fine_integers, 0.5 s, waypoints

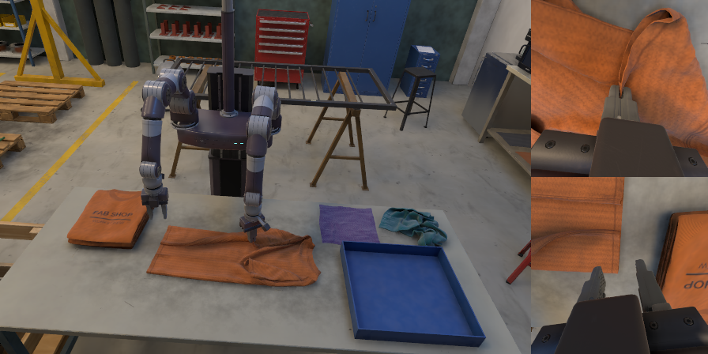R 465 -223 975, 0 0 -100, 17 -99 0, 43. L 437 155 849, 0 0 -100, -52 85 0, 4. Base. Camera 1516 205 1952, -81 -1 -58, -4 100 5
46528,-22260,97535,31266,2688,31,4319,43703,15477,84919,8562,-30190,11,359,0,0,0

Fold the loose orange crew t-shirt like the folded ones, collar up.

46529,-22270,97531,31268,2689,29,4319,43519,15936,85835,8821,-30099,1,549,-7,-13,-2
